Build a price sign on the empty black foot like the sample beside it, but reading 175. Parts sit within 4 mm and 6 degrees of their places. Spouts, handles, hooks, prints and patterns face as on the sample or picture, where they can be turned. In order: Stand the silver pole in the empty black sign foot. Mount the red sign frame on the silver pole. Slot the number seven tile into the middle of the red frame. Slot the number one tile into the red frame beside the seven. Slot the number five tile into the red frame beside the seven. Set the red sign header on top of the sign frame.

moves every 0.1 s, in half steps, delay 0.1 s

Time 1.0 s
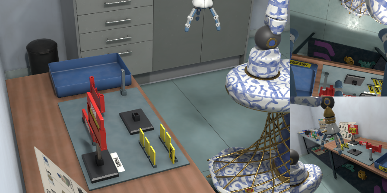C533 R563685691500600500509500400142t500418647i571541647m429541647e641609675

hold
B502501500
B508504500
B517509500
B525513500
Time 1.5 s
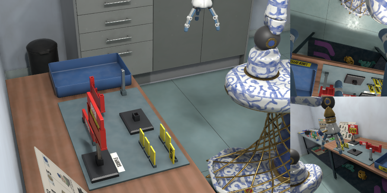C533 R561685690500600500509500400142t500418647i571541647m429541647e640609674

B533516500
B539519501
B543522501
B546524500
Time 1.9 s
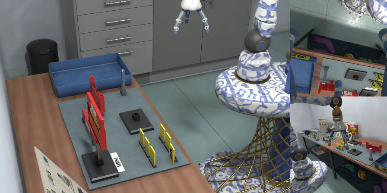C533 R547685682500600500509500400142t500418647i571541647m429541647e628609666

B548524500
B548524500
B547523501
B543522500
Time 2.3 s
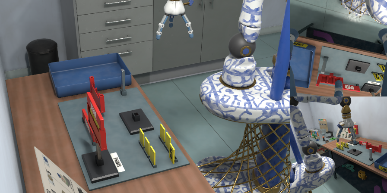C533 R528685670500600500509500400142t500418647i571541647m429541647e609609655

B538519500
B532516500
B524512501
B516508500
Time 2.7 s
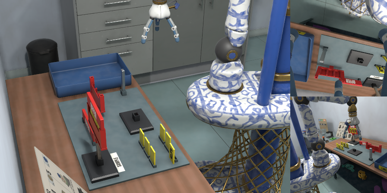C533 R514685661500600500509500400142t500418647i571541647m429541647e594609645

B508504500
hold
hold
hold
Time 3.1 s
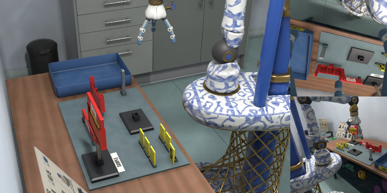C533 R511685659500600500509500400142t500418647i571541647m429541647e590609643

hold
hold
hold
R479514500500498500500t500504500i496498500m504498500
R456532501500494500500t500510500i492495500m508495500
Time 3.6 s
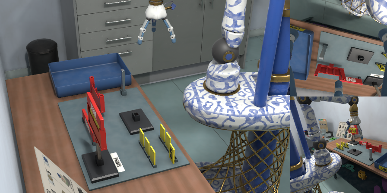C533 R511685659500600500509500400142t500418647i571541647m429541647e590609643

R427554501500488500500t500512500i490494500m510494500
R410568502500484500500t500510500i491495500m509495500
R399576501500478500500t500507500i491495500m509495500
R399578503500476500500t500505500i491495500m509495500
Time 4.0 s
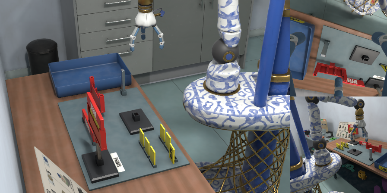C533 R498695659501600500517500401122t500431647i560534647m440534647e573609641

R408572502499478502500t500505500i491495500m509495500
R422564502499484502500t500506500i491495500m509495500
R448550501499488502500t500507500i491495500m509495500
R468536501t500508500i490494500m510494500
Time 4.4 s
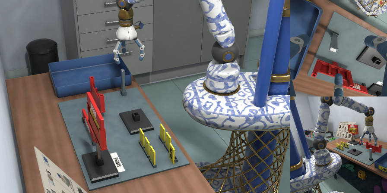C533 R479710659502600500531499405101t500438647i549528647m451528647e550615639

R485518502t500508500i490494500m510494500
R496506501t500508500i490494500m510494500
R500500500t500508500i490494500m510494500
Rt500509500i489494500m511494500
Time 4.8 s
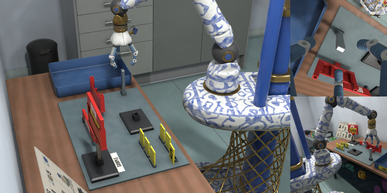C533 R475715659501600500534499406076t500448647i537521647m463521647e544617639

Rt500512499i489494499m511494499
Rt500512499i493496499m507496499
Rt500512500i495497500m505497500
Rt500512500i496498500m504498500
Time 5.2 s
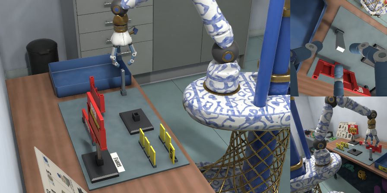C533 R475715659501600500534499406048t500462646i525515647m475515647e545617639

Rt500501500i498499500m502499500
Rt500502499i494496498m506496498
Rt500503500i499499500m501499500
R500512500499498502500t500503499i498499499m502499499
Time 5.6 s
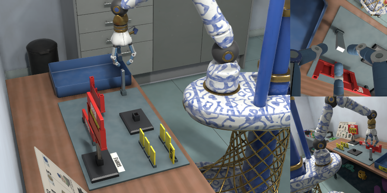C533 R475715659501600500534499406037t500469646i521512646m479512646e545617639

R498532499501498502500t500503499i497499499m503499499
R496550499t500501501i502501501m498501501
R496558499502498501500t500500501i500500501m500500501
R500564500t500502500i498499500m502499500
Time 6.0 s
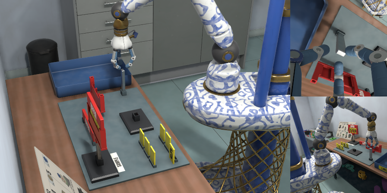C533 R474719659500600500535500406031t500473645i519511645m481511645e543618639

R500566500t500502500i502501500m498501500
R500558500t500505500i496498500m504498500
R500548500
R500530500t500505500
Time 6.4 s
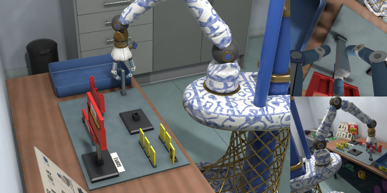C533 R474734659500600501535501406030t500476646i519511646m481511646e536622639

R499514502t500505500i496498500m504498500
Rt500504500i496498500m504498500
Rt500505500i496498500m504498500
Rt500504500i496497500m504497500
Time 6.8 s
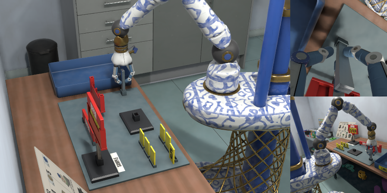C533 R474738659500600501535501406018t500482646i514509646m486509646e534624640

Rt500505500i500499500m500499500
Rt500505500
Rt500505500
Rt500505500i500501500m500501500
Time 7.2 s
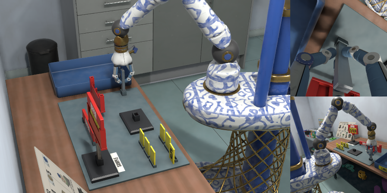C533 R474738659500600501535501406012t500488646i513507647m487507647e534624640

Rt500505500
Rt500505500
Rt500501499i496498498m504498498
Rt500501498i495497497m505497497
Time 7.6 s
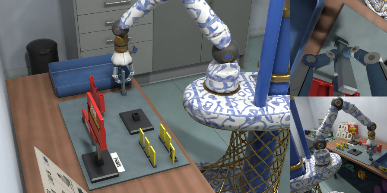C533 R474738659500600501535501406009t500494647i514508647m486508647e534624640

Rt500502499i494496498m506496498
Rt500502499
Ri495498498m505498498
hold
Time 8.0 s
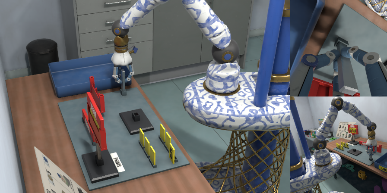C533 R474738659500600501535501406006t500494646i512506646m488506646e534624640

hold
R500488500i495499498m505499498
R502476499
R503460497
R503452490
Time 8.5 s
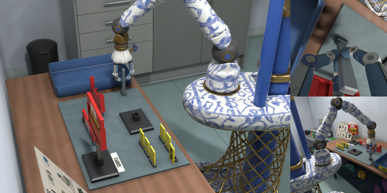C533 R474735659500600501535501406006t500494646i512506646m488506646e535623639

R509456463498500499500
R518468432
R526478405
R528484392e536484463
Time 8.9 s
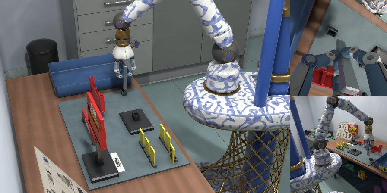C533 R477727649500600500535500406006t500494646i512506646m488506646e542619637

R529488388498500499500e532486464
R531488388496500499500
R531488390
R530490392
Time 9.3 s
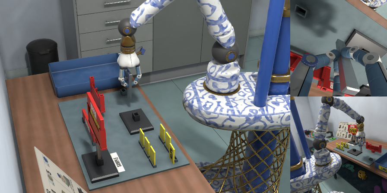C533 R483724626500600499535499406006t500494646i512506646m488506646e550615630

R525496403499500498500
R521502421
R515508444
R510510465
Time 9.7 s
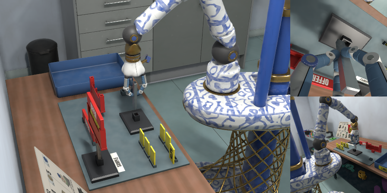C533 R489724607500600499535499406006t500494646i512506646m488506646e553615626

R505508485
R502502494498498499500
hold
R499498502498500499500
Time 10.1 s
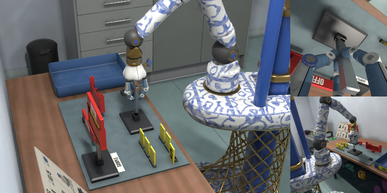C533 R490725604501600499536498407006t500494646i512506646m488506646e552615624

R499500502
hold
hold
R499500502498500499500
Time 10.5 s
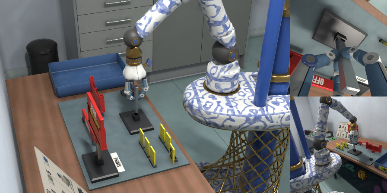C533 R490725604501600498536498407006t500494646i512506646m488506646e552615624

R499502502496500499500
R497504503494500498500
R497504503492500498500
R497504503492502498500
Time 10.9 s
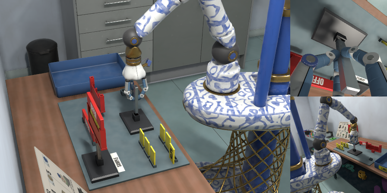C533 R489726604502600495535494407006t500494646i512506646m488506646e552615625

R499506502494502498500
R500510500
R500516500
R499526502
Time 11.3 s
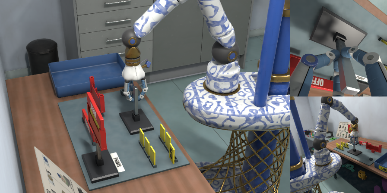C533 R489728605503600491535491407006t500494646i512506646m488506646e550616626

R501532502i496499498m504499498
R500528500t500501500i499500500m501500500
R500520500t500499500i501500500m499500500
R500512500t500498500i501501500m499501500
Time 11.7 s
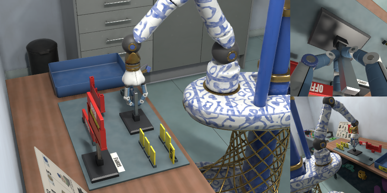C533 R489734605503600491535491407007t500494646i513507647m487507647e547617625

Rt500498500i502501500m498501500
Rt500497500i502502500
Rt500493500i505503500m495503500
Rt500486501i509506500m491506500
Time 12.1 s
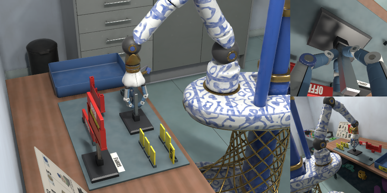C533 R489735605503600491535491407013t500491646i515508647m485507647e546618624

Rt500486501
Ri504503500m496503500
Ri500501500
R500498500t500502500i497499500m503499500
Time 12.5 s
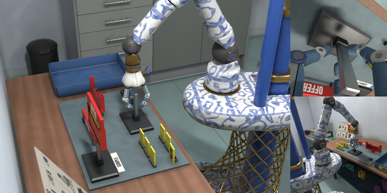C533 R489735605503600491535491407034t500476647i522513647m478513647e546618624

R500490500t500504499i496498499m504498499
R500482500t500508497i493495497m508496497
R500472500t500500499i499499500m501499500
R500460500t500498501
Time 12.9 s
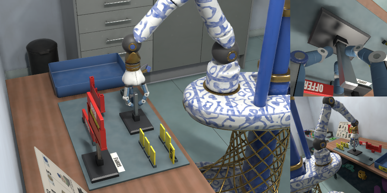C533 R489732605503600491535491407023t500482645i517510645m483510645e547617625

R500442500
R497428503500502500500
R478432517501520498500
R457446533503542497500
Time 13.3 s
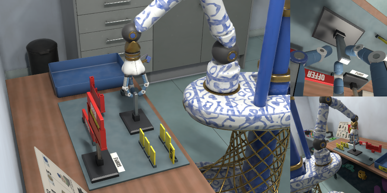C533 R488719605502600491533491406027t500478647i519511646m481511646e553614627

R431478544506568495500
R416506552508588494500e440530476
R412522551508600494500
R417526548507602498500
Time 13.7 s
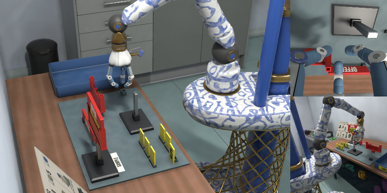C533 R474716615503600494481495402027t500478647i519511646m481511646e547617626

R416528550508604500500
R412532551508600500500
R415536546506586500500
R428536539504566501500
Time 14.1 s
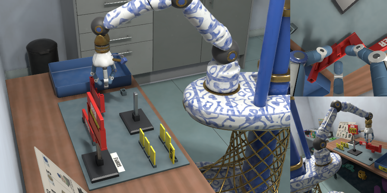C533 R456722624501600499421500439027t500478647i519511646m481511646e532627621

R448530526503544503500
R468524518503526503500
R485514508501512502500
R495506503499504502500
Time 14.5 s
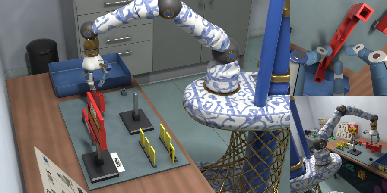C533 R446728629501600501407501464027t500478647i519511646m481511646e522637620

hold
hold
R502518499
R503534497499500502500t500503500i498499500m502499500
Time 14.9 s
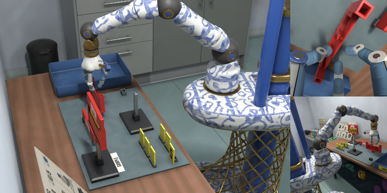C533 R446728630500600500406500465027t500478647i519511646m481511646e521637620

R501540498t500505500i496498500m504498500
R500534500t500505500i496498500m504498500e492514491
R500522500t500505500i496498500m504498500
Rt500505500i496498500m504498500
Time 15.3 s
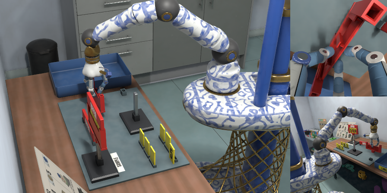C533 R446736629499600500406500465019t500483647i515509647m484509647e520640619

Rt500505500i496498500m504498500
Rt500505500i496497500m505498500
Rt500505500i496497500m505497500
Rt500501500i495497500m505497500
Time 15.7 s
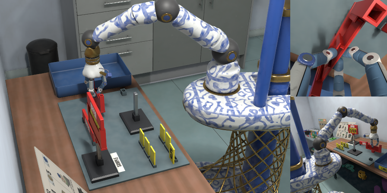C533 R446737629499600500406499465009t500489647i511507647m489507647e520640618

Ri500500499m505496499
Rt500500499i501500499m506496499
Rt500505498i496497498m503497498
Rt500509496i491494496m506495496
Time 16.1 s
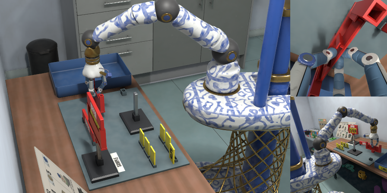C533 R446736629499600500406499465006t500488647i510506646m493505648e520640618

Rt500512494i488493494m509493493
Ri490493494
R500498500i492493495
R500488500t500510495m509492494
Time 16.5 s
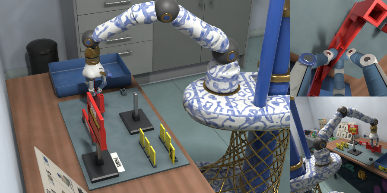C533 R446737629499600500406499465002t500490647i506505646m494505647e520640618

R502474501m508492494
R505456497
R511440493
R534430477
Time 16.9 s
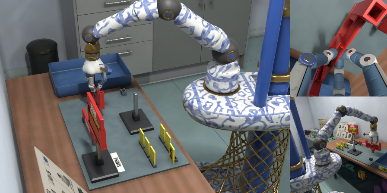C533 R447730629499600500406499465001t500490647i506505646m494505646e521638619

R558426461i493492495m508492494
R574426449
R579428446
R581430445
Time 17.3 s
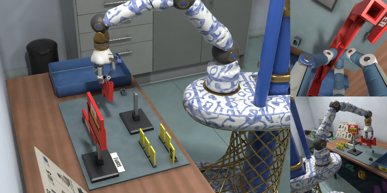C533 R459715621499600500406499465001t500490647i506505646m494504646e534627617

R581432445
R581434445
R581440447i494491495m507491494
R578460454
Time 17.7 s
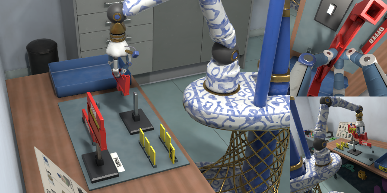C533 R476701609498600500406498465001t500489647i506505646m494504646e552616619

R572482463
R552502474
R532510482
R515510492
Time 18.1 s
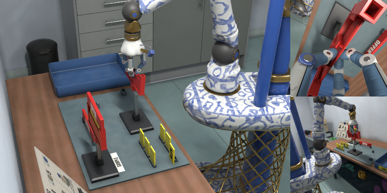C533 R489699603499600500406499465001t500489647i507504646m494504646e563612624

hold
Rt500511495m506491495
hold
R500500500
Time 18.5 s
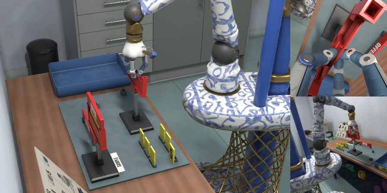C533 R490700602499600500406499465001t500489647i506504646m494504646e564611625

R498506501499498498500
R496512501497498497500i495492496m506492495
R496516501
R500516500
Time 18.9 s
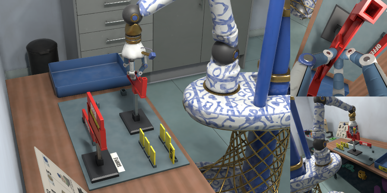C533 R489701602501600498407500464002t500489648i506504646m493504646e563612624

R504518501
R504518501
R503520503500498500500
R503524503
